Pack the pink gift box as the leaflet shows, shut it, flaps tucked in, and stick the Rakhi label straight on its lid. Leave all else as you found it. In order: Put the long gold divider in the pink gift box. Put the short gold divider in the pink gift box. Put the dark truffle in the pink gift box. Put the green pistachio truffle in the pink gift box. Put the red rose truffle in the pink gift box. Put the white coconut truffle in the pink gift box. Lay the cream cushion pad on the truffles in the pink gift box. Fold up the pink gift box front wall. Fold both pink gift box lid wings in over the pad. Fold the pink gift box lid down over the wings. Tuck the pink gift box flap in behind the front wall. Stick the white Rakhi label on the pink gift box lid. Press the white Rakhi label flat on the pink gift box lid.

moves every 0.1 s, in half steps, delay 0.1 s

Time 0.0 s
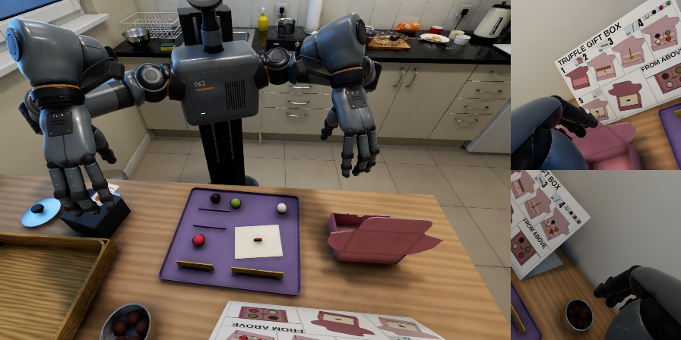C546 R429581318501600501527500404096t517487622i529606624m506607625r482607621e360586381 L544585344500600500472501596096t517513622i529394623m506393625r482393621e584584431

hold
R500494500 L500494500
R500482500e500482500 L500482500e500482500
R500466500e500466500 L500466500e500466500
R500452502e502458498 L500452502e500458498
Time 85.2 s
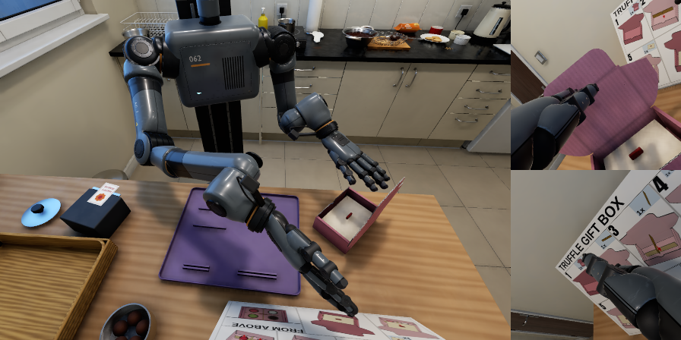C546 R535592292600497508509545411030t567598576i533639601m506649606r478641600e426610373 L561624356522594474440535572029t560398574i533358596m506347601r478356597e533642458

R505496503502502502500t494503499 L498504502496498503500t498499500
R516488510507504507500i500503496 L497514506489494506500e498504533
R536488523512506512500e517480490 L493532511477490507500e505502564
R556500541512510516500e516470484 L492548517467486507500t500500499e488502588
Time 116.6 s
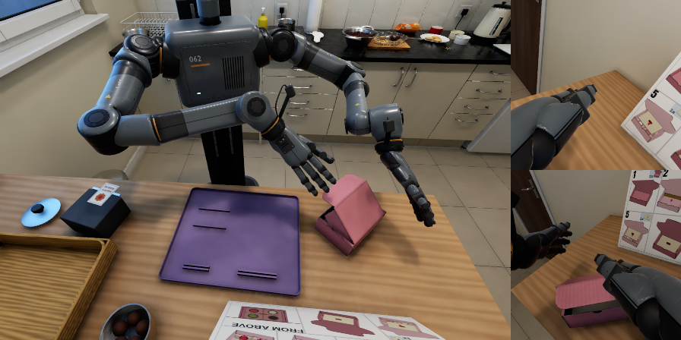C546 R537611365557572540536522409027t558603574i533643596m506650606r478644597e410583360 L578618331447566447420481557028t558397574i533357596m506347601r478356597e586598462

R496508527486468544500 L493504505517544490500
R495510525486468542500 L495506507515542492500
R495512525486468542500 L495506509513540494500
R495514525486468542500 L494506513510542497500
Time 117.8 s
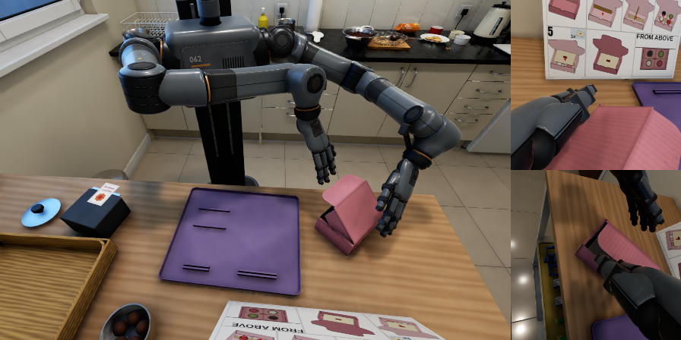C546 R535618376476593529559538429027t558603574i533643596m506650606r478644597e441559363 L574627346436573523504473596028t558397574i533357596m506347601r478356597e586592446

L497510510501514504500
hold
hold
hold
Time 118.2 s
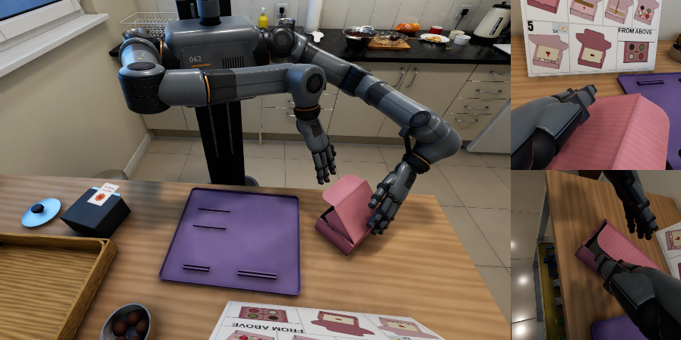C546 R535618376476593529559537429027t558603574i533643596m506650606r478644597e441559363 L573629348436571529513473595028t558397574i533357596m506347601r478356597e585593444

Rt503498501i500498502
Rt518481511i499490510m500500499r501492508
Rt521453529i498483516m500485510r505452523
Rt500425544i496469523m500469517r508410505
Rt458410540i497476516m500465515r507410466
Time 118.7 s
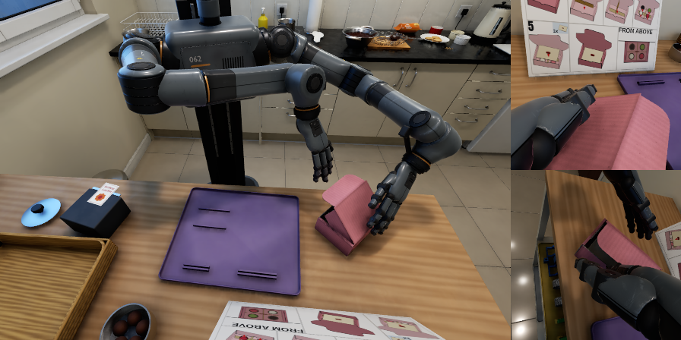C546 R535618376476593529559537429044t578575592i532631609m506641614r481615616e441559363 L573629348436571529513473595028t558397574i533357596m506347601r478356597e585593444

Rt440427522m500476508r504445452
Rt458459505i499491504m500486502r501484463
Rt482480496
Rt491492497r500500494
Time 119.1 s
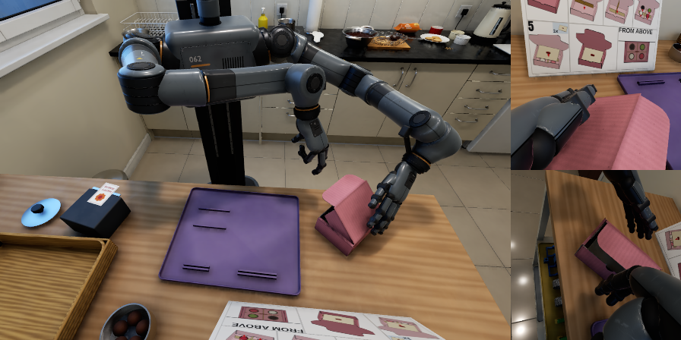C546 R535618376476593529559537429096t526495625i529610622m506610625r487540573e441559363 L573629348436571529513473595028t558397574i533357596m506347601r478356597e585593444

hold
hold
Rt498499500
hold
R502500498 L498502502
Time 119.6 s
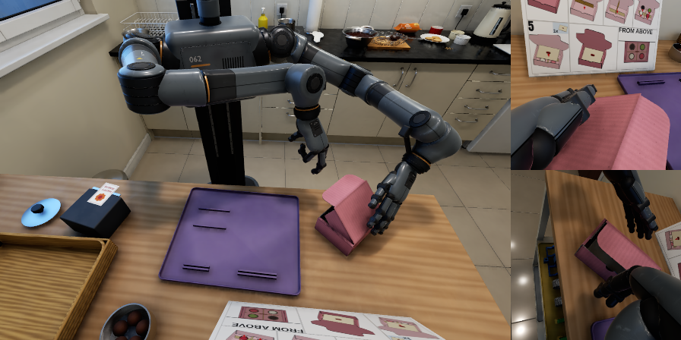C546 R535618376476593529559537429096t518487622i529606623m506607624r487540567e441559363 L573629348436571529513473595028t558397574i533357596m506347601r478356597e585593444

R510504486 L495508505498500498500
R519508477 L493514507495500497500
R524510470 L493518509495500495500
R526508468 L493520509495500497500
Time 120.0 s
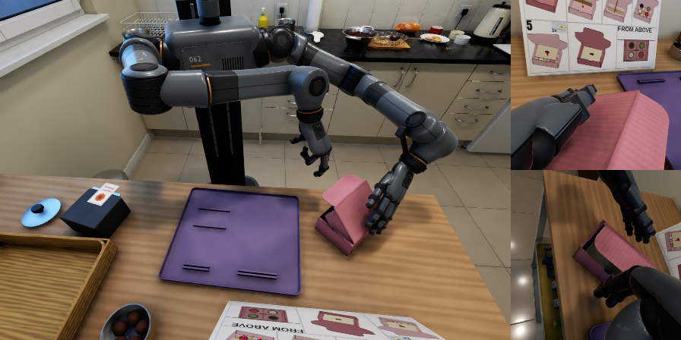C546 R536618374476593529559537429096t517487622i529606623m506607624r487540567e443559364 L572630348437572528513474596028t558397574i533357596m506347601r478356597e585594446

R524508470 L493520509495500497500
R521506477 L493516507495500497500
R511504488 Lm500501502
L498504502500500500500m500501502
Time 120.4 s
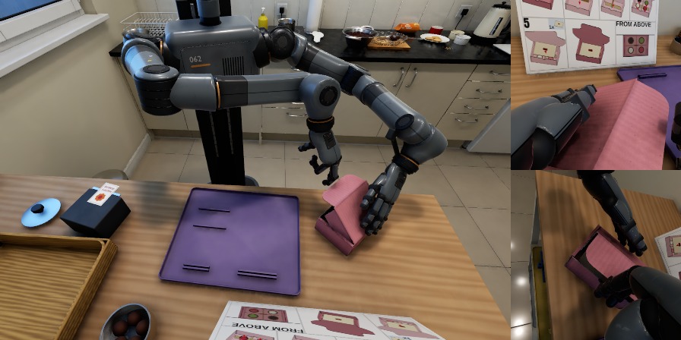C546 R542620367476593529559538429096t517487622i529606623m506607624r487540567e447561366 L571634350439576525512478597029t558397574i533357596m506346600r478356597e585595450

Lm500501502
L498502500m500502502
R502502498 Lm500502503
R503510495497500496500
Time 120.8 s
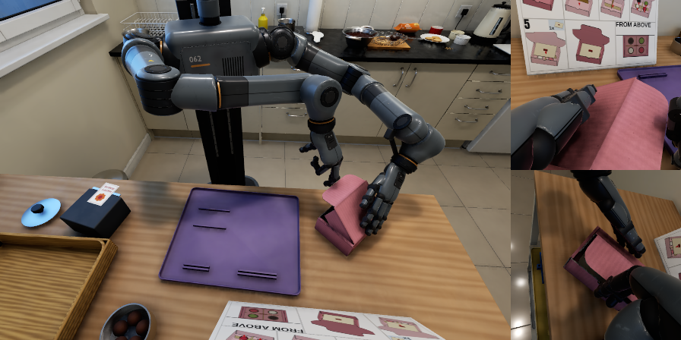C546 R542621367476593528559537429096t517487622i529606623m506607624r487540567e448561366 L571635350439576524511479597029t558397574i533357596m506346600r478356597e585595450

R505518493493500493500 Lm500503504
R503524494488500489500m500501500
R503528495484500488500
R503528495484500486500m500502500
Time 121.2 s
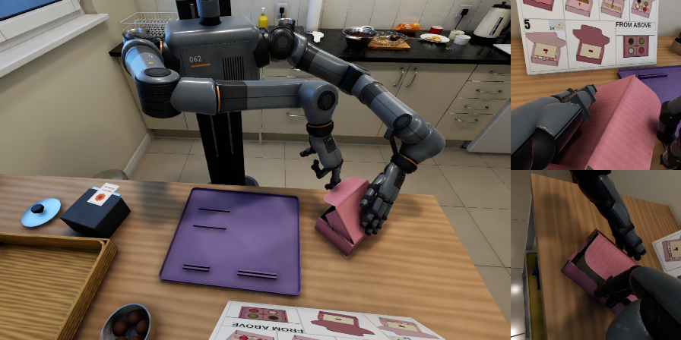C546 R543624366480595524561531427096t517487622i529606623m506606625r487540567e446563365 L571635350439576523511479597029t558397574i533357596m506346600r478356597e585595450

R503528495484500486500e485506492 Lm500503503
R505528493484500486500e489506493
R505528491482500484500
R505528491481500482500
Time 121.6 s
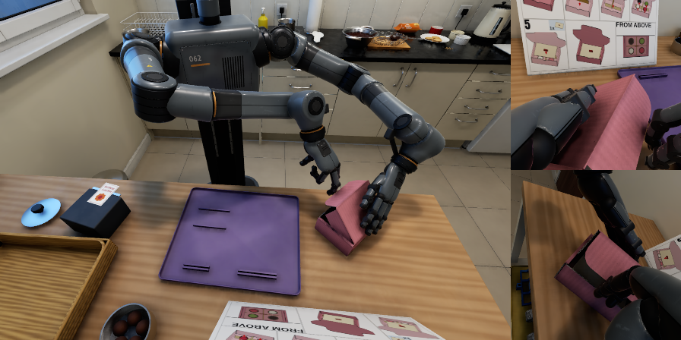C546 R545630364491599511563515424096t517487622i529606624m506607625r487540567e444565364 L571635350439576524511479597029t558397574i533357596m506346600r478356597e585595450

R507526491479500481500 Lm500504504
R507526493477500479500
R507526493475500477500 Lm500504505
R507526493473500478500m500502499 Lm500504505
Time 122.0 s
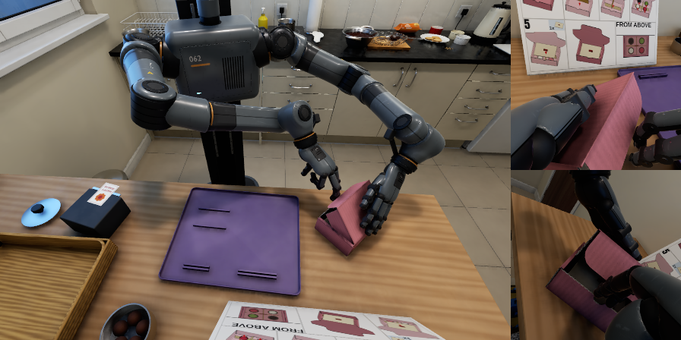C546 R546636362505600494564493423096t517487622i529606624m506607625r487540567e441569363 L571635350439576524511479597029t558397574i533357596m506346600r478356597e585595450

R507524493473500478500e498528502
R507520493477500479500 Lm500505505
R505516493482500484500 Lm500505505
hold
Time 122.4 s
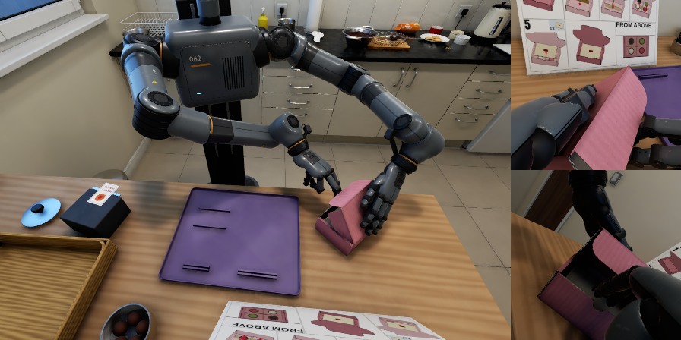C546 R548641359521595475560467427096t517487622i529606624m506608624r487540567e441576364 L571635350439576523511479597029t558397574i533357596m506347601r478356597e585595450

R500502500498498498500m500499501 Lm500501501
hold
Lm500497497
R499498504m500499500 L500496502
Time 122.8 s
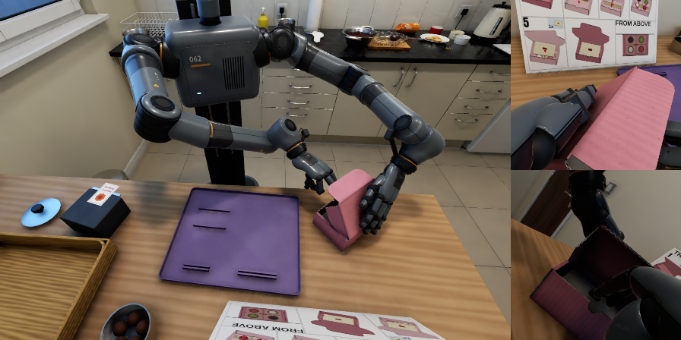C546 R549642359524593471560462429096t517487622i529606624m506608624r487540567e441578364 L571635350439576524512478597027t558397574i533357596m506350604r478356597e585595450

R492496515502502502500 L501490504498504498500
R486492528506506503500 L501490508493510495500
R482492543511508509500e506492501 L498502512486510490500
R481496551516510514500e513492504 L496518515480506485500
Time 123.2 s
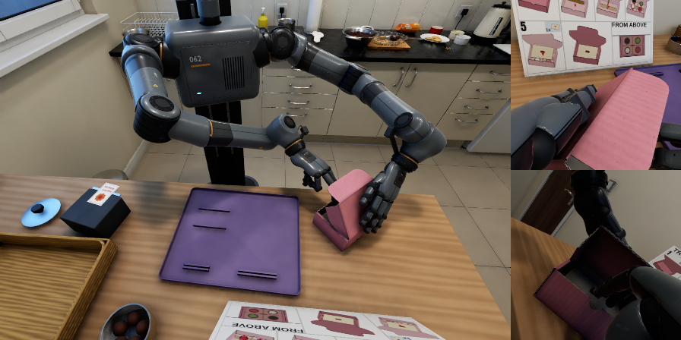C546 R548642361523593472559464428096t517487622i529606624m506607625r487540567e440578364 L571634351441577525514479597028t558397574i533357596m506348602r478356597e586595450

R479500551521508517500e508492503 L496526513475504483500t499499500
R476506544525504519500 L497528510473502481500
R478510531527502520500 L497532506473500480500t500499500
R485514520525500521500 L496532503473500480500t501500500
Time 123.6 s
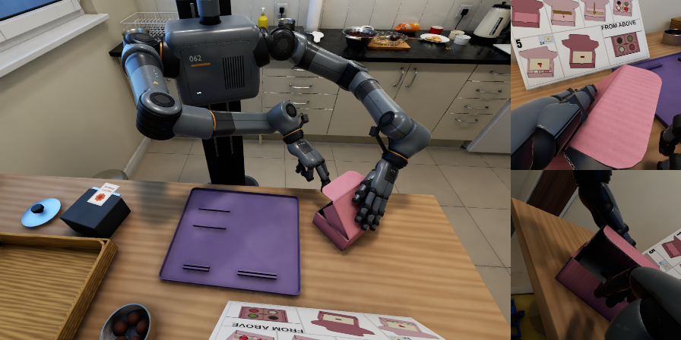C546 R542642373510599487558484420096t517487622i529606624m506607625r487540567e442576364 L571639353453587512517496599028t558397574i533357596m506347601r478356597e586596460

R495516507520500515500 L496532503471500480500
R502516498516500512500 L498532500471500480500
R502510498509500507500 L500530500473500480500i500501502
L500530498475500481500t498499500
